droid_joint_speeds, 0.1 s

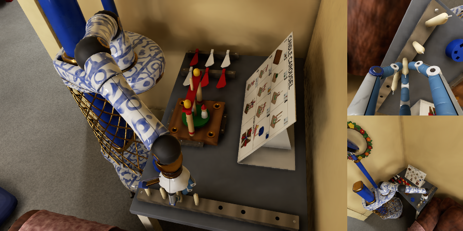R joints 53 66 35 64 -38 61 -123, 542 -348 858, -1 0 -100, -29 96 1, 18, tips 0 -15 146, 14 8 147, -17 10 146. Torso joints 579. Base. Camera 839 -630 1694, -43 49 -75, 84 52 -14

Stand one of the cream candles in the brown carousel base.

[0.00, 0.00, 0.00, 0.00, 0.00, 0.00, 0.00, 0.93, 0.000, 0.015, 0.000, -0.011, -0.016, 0.000, 0.018, -0.011, 0.000, 0.000, 0.000, 0.000, 0.00]
